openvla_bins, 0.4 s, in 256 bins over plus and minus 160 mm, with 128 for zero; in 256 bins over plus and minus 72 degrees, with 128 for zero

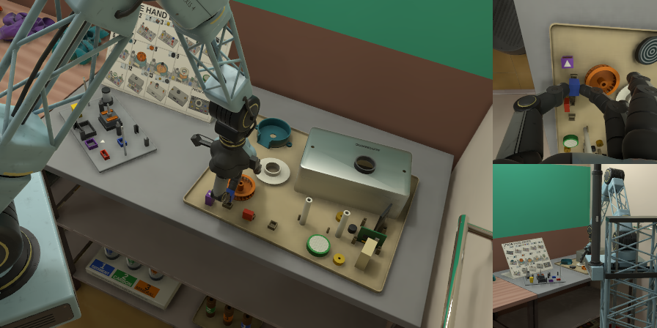R -43 66 1194, -7 66 75, 45 -64 62, 13, tips 0 -21 175, 30 100 174, 0 16 178, -30 100 174. Base. Camera 1823, 9 -69 -72

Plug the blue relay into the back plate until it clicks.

127 83 87 128 129 129 0 128 128 128 128 128 128 128 128 128 128 128 128 128 128 128
